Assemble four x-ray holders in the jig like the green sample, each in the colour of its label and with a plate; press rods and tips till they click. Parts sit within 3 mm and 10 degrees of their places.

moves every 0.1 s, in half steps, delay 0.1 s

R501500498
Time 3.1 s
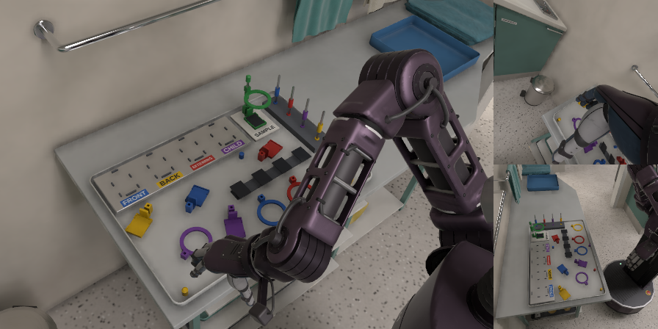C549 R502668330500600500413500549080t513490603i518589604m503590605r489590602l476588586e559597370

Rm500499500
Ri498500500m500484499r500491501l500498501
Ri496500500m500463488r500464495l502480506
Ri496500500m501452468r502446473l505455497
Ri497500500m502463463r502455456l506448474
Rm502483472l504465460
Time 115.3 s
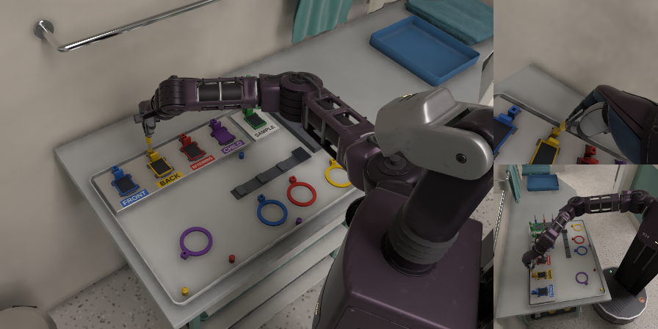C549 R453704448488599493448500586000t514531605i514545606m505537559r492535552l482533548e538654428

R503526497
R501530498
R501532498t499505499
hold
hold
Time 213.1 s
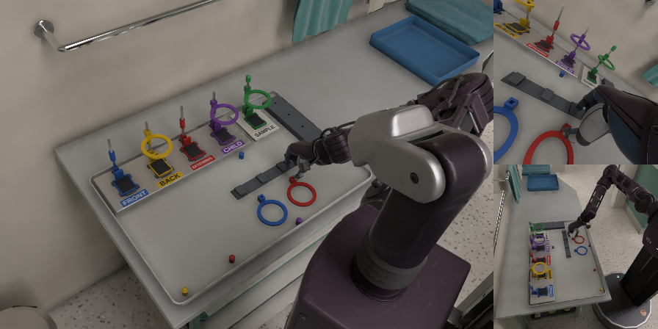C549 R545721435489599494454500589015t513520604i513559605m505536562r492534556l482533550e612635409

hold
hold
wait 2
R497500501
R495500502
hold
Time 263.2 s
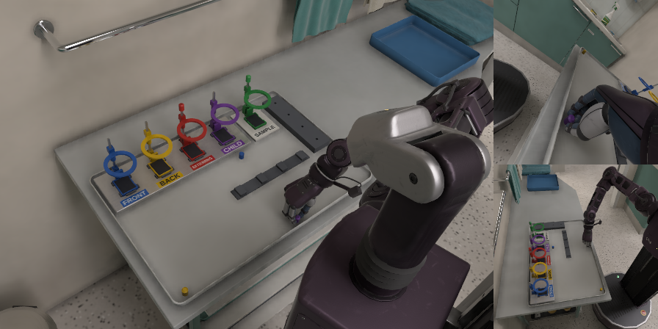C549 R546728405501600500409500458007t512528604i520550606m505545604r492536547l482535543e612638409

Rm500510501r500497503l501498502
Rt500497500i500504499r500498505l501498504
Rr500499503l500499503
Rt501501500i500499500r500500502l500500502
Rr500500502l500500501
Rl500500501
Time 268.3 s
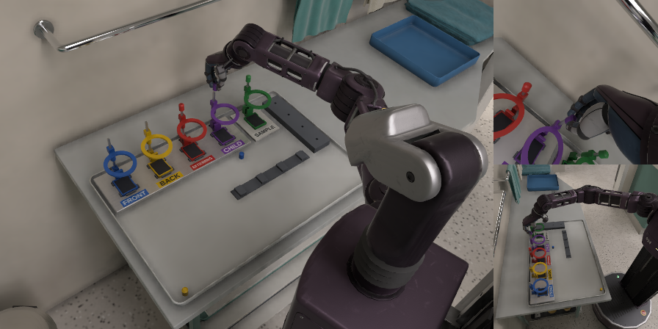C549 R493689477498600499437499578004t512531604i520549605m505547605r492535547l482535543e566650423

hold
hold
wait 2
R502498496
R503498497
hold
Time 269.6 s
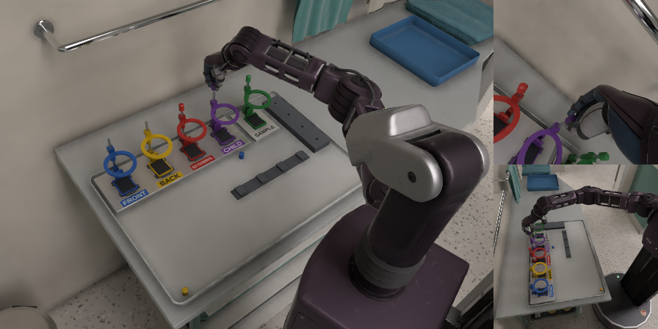C549 R493690478499600503438497579004t513531604i520549605m505547605r491536547l482536543e565650423

R499512497
R499508497
R499504497
R502502496
hold
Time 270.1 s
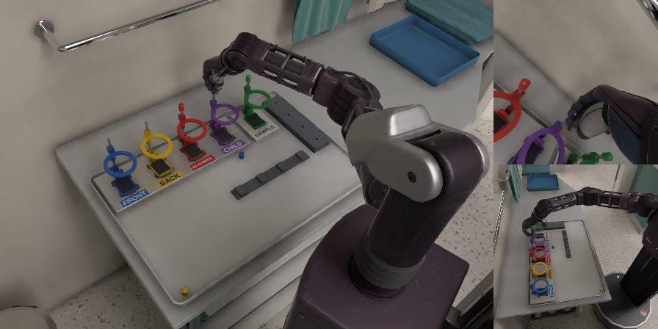C549 R492692478500600504438497579004t513531604i520549605m504546605r491536547l481536543e564651423

hold
R503504495509500504500
R503506493516500508500
R502506492514500504500t501516494
R500506496
R500508496501500498500
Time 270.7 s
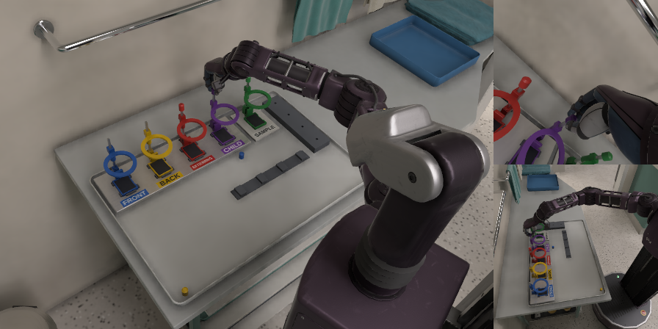C549 R493693478497599512439488578004t513531604i520549605m504547605r491536547l481536543e568652422

R500508496
hold
R500506496
hold
hold
R500506496501500498500
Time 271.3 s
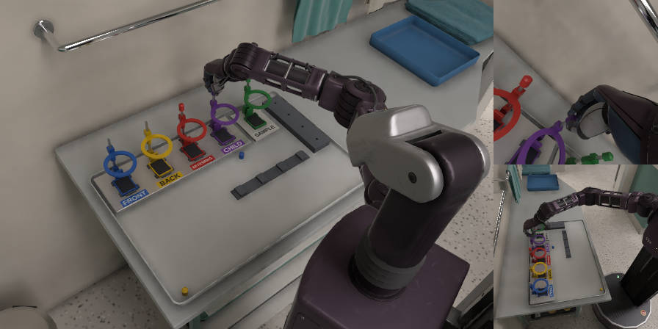C549 R493694478497599513439488578004t512531604i520549605m504547605r491536547l481536543e568653422

R500506496502500496500
R500508496503500495500
hold
R500510496
hold
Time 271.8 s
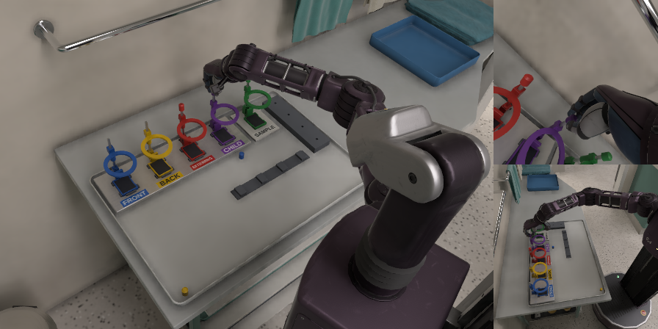C549 R493694478500599515439488578004t512531604i520549605m504547605r491536547l481536543e567653422

hold
Rt501515494i498488495
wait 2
R500508496497500501500
R502508496497500503500
R501508498497500503500
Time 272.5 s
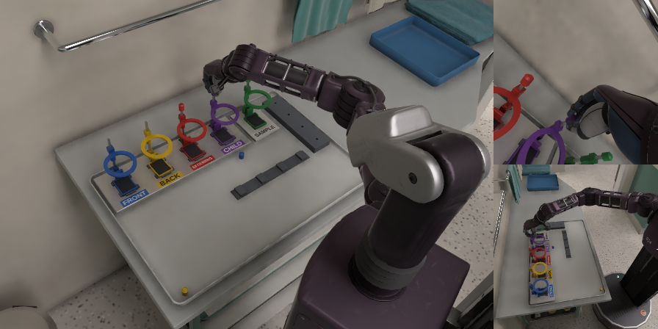C549 R492694478499599515439488578004t512531604i520549605m504547605r491536547l481536543e567653422

R501508498497500503500
R502510496
hold
R500510496498500499500
hold
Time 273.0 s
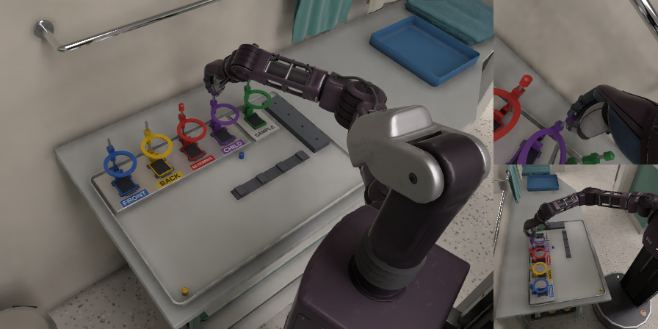C549 R493694478496599513439488578004t512531604i520549605m504547605r491536547l481536543e568653422

hold
R500508496500500496500
R500508496503500493500
R498508495503500493500
R498510495503500495500
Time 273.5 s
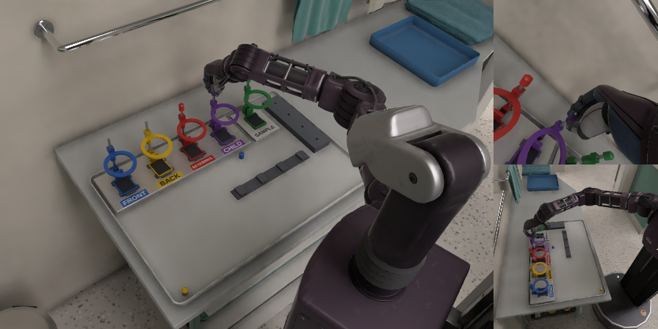C549 R493694478498599514439488578003t512531604i520548605m504547605r491536547l481536543e568653422

hold
hold
hold
hold
hold
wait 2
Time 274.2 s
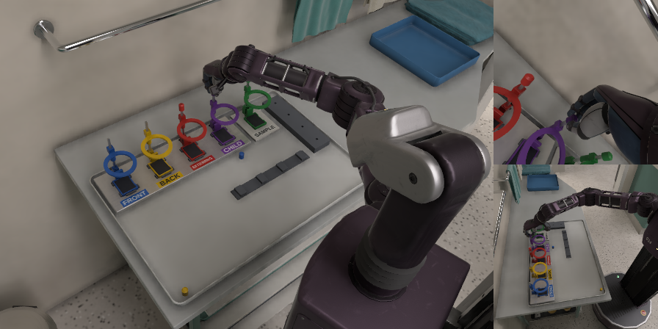C549 R492694478500599516439488578003t512531604i520548605m504547605r491536547l481536543e567653422

hold
R502512496t503515494i497488495
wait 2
R501510498494498504500
R503508499489498510500
R504508500488500512500
R503508499491502509500e512498499
R502506496496500505500e506496501
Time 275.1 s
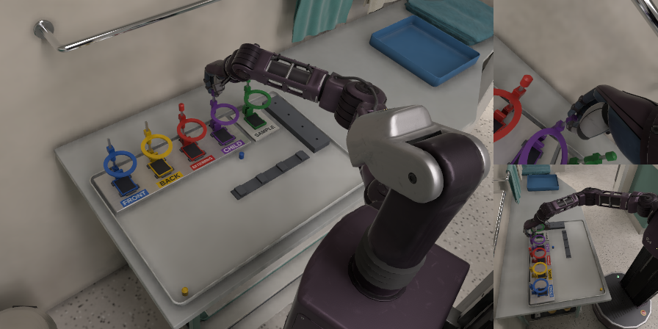C549 R493695478494599510439488578004t512531604i519549605m504547605r491536547l481536543e569653422

R502506496
hold
hold
hold
R500506496497500497500
R499508497
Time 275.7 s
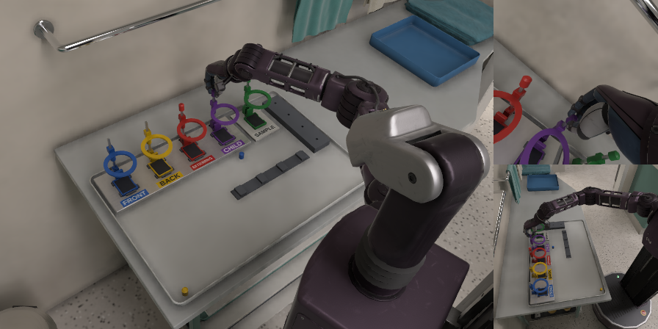C549 R493695478492599509439488579004t512531604i519549605m504547605r491536547l481536543e569653422

R499510497497500497500
R502510496499500497500
Rt502514495m500491495
hold
hold
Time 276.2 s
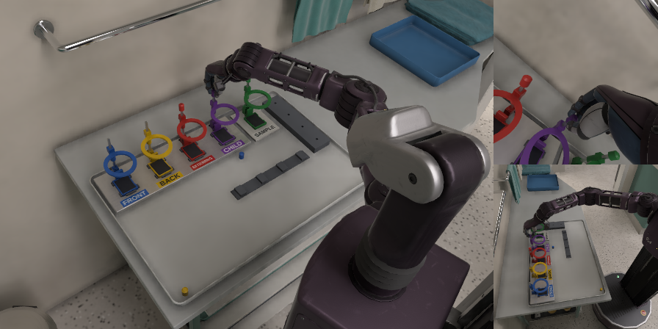C549 R493695478494600508439490579004t512532603i519549605m504547605r491536547l481536543e568653422

R500502496
R500496496
hold
R502496496
hold
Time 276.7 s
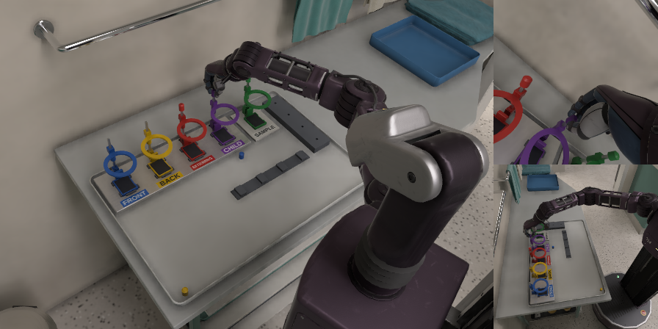C549 R493695478494600507439491579004t512531604i519549605m504547604r491536547l481536543e568653422

R501498498
hold
R499500497
R499502497
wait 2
R502502496500510500500m501492496
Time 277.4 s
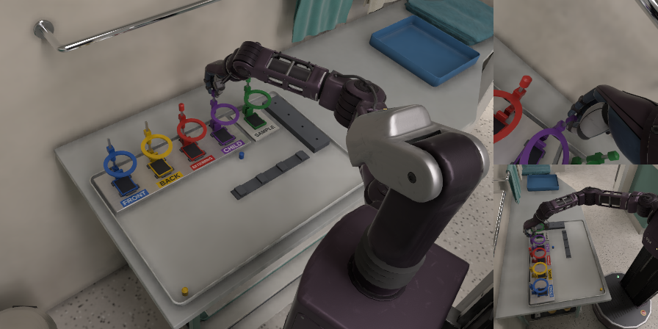C549 R493695478494600507439491579004t512531604i519548605m504547604r491536547l481536543e568653422

R500502496500518500500
R500502496500528500500
R500502496500534500500
R500504496500532500500
R500504496500524500500
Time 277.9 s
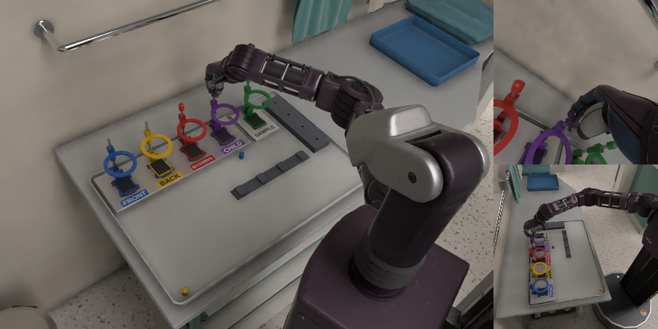C549 R493695478495600508455491589004t511531604i520548605m505547605r491536547l481536543e566653422

hold
Rt505515495
R502504496501502498500
hold
hold
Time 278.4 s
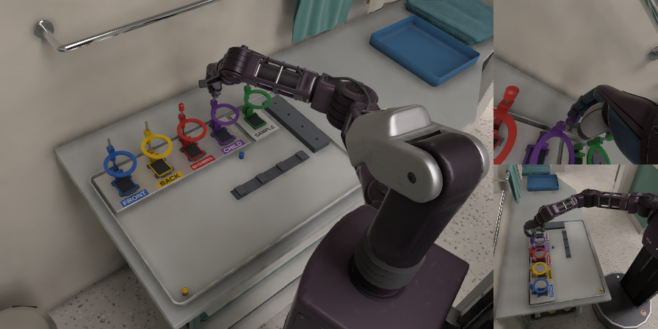C549 R493695478496600509464490593004t510531604i519548605m505548605r491536547l481536543e564654422

R502502496498514499500
R502502496498524499500t506515494
R499504497500520500500
hold
R502502496
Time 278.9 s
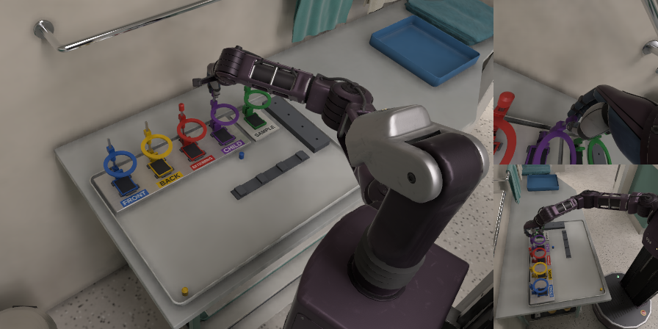C549 R493695478497600509475491596004t511531604i519548605m506548605r491536547l481536543e562654422

hold
R502502496500502500500
R502502496500512500500
R500502496498520499500t507515494
hold
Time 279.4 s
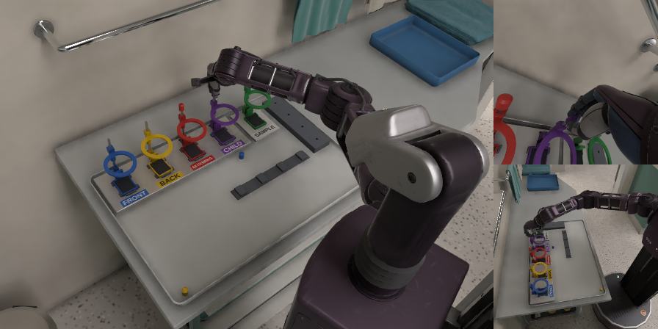C549 R493695478497600509479490597004t511531604i520548605m506548605r491536547l481536543e561654422

R501504498500506500500
hold
R502502496
Rt505512496i498491497m499493496
Rt501504499i499497499m500497499
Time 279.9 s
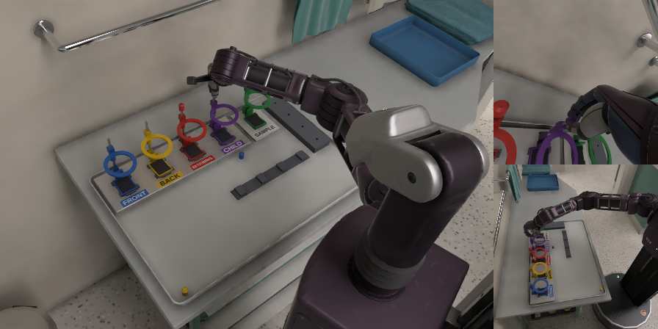C549 R493695478498600509486491599004t512531604i520548605m506548605r491536547l481536543e559655422

Rt500499500i500501500m500501500
Rt500497500i500503500m501503500
Rt500495500i500504500m500505500
Rt500491501i500508500m500509500r500499504l501498502
Rt500493501i500508500m500509500r500499503l501497503
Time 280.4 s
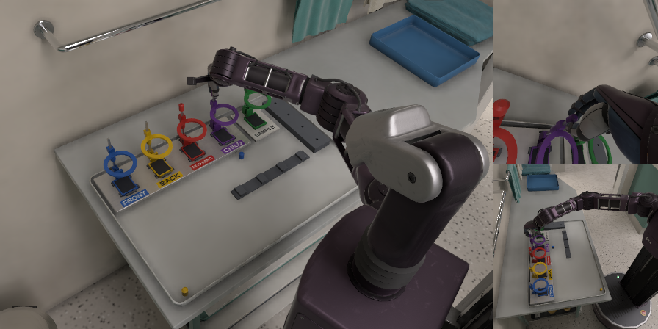C549 R493696478498600509486491599010t512528604i520552605m506551605r491536547l481536543e559655422

Ri500505500m500506500r500498506l500499503
Rt501498500i500501500m500501500r500500503l500499502
Rr500501503l500500502
Ri500499500r500500502l500500503
Rr500500502
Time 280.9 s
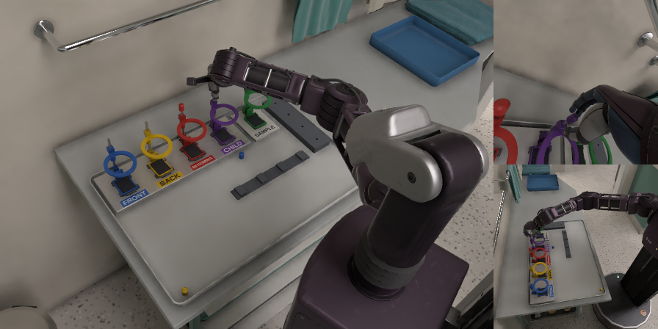C549 R493696478498600509486491599024t513521604i520558605m506558605r491535553l482533547e559655422

hold
Rr500500501l501500501
Rr500499501
hold
R502488496l500500501
R502478496
R502466496496498498500
R504460491492494498500e504476506
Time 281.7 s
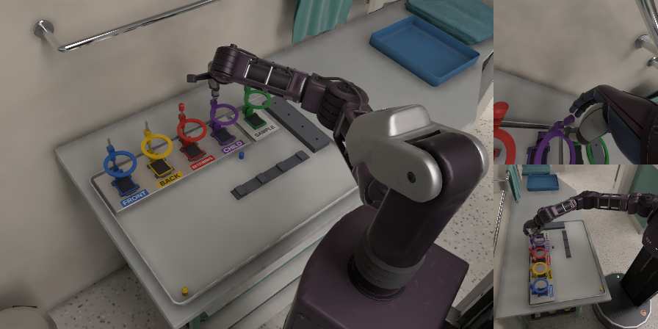C549 R493693478498600509486491599024t513521604i520558605m506558605r491534555l482533550e559654422

R513466473488486497500e527466508
R524482454488474497500e554470507
R537500433492460498500
R547514416496450500500
R552526407498446499500
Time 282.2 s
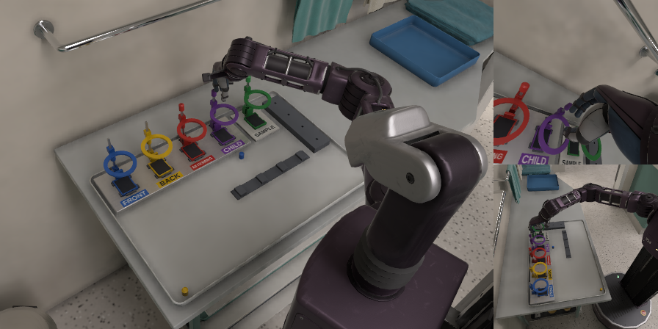C549 R499689467499600501463499593024t513521604i520558605m506558605r491534555l482533550e570648423

R550536406498446499500
R550544406498444499500
R550546406498444499500
R551546404498444499500
R551546404498444499500
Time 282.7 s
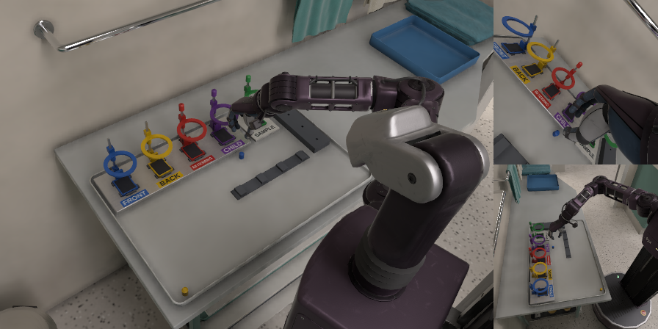C549 R512699443500600501424500565024t513521604i520558605m506558605r491534555l482533550e594646418

R550546406498444499500
R550546406497444501500
R550546406497446501500
R550546406498446499500
R548546410500446500500
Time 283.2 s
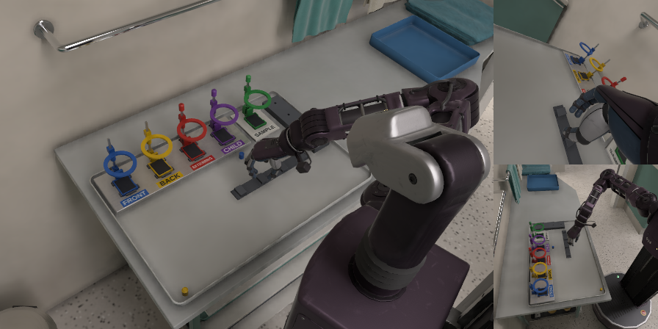C549 R524709422500600500403500525024t513521604i520558605m506558605r491534555l482533550e608640412

R545542417500450500500
R532532435498462499500
R521522455498474499500
R508510477
R502504490500496500500
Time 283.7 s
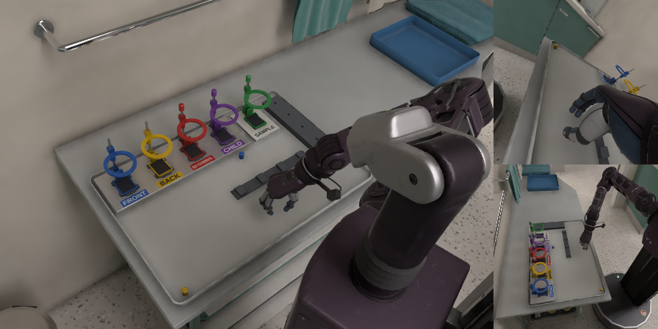C549 R534719403500600500401500486024t513521604i520558605m506558605r491534555l482533550e612638409

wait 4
R498500499
hold
R498500499
hold
hold
B500501503
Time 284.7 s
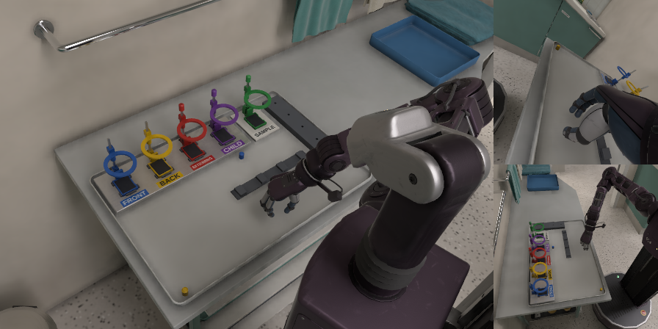C549 R534719403500600500401500486024t513521604i520558605m506558605r491534555l482533550e612638409

B499504514
B498509528
B497513543
R496500495 B497517555
B496520565
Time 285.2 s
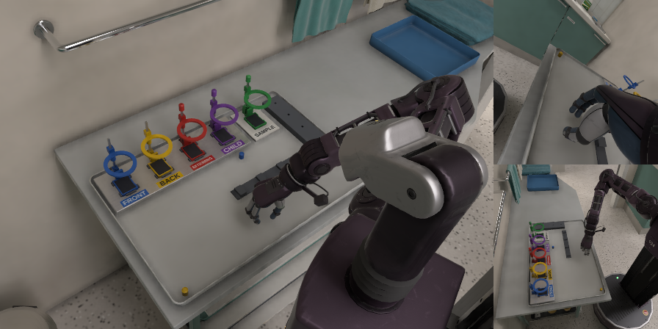C549 R523719397500600500403500477024t513521604i520558605m506558605r491534555l482533550e602638410

B495522571
B494523575
B495523574
B495521570
B496519564
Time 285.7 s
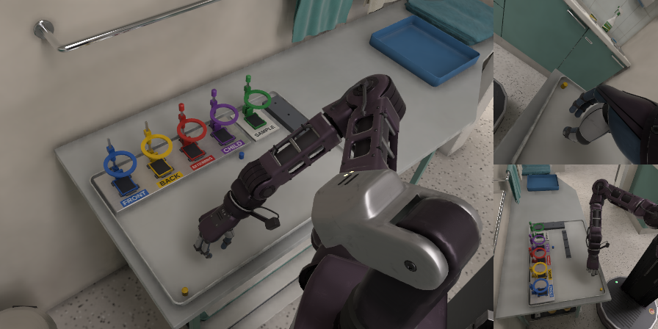C549 R496719373500600500412500452024t513521604i520558605m506558605r491534555l482533550e569638407

B496517555
B497513543
B498509528
B500504513
hold
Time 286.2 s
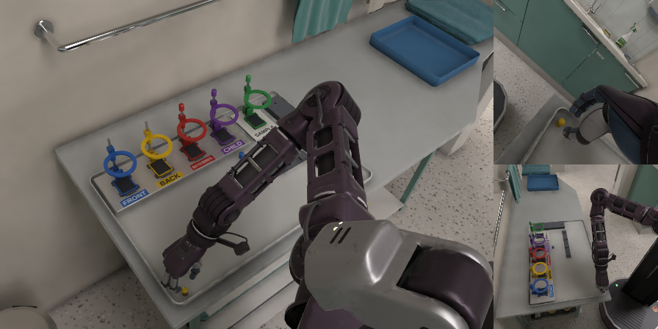C549 R483719356500600500421500439024t513521604i520558605m506558605r491534555l482533550e547638401

hold
hold
hold
hold
hold
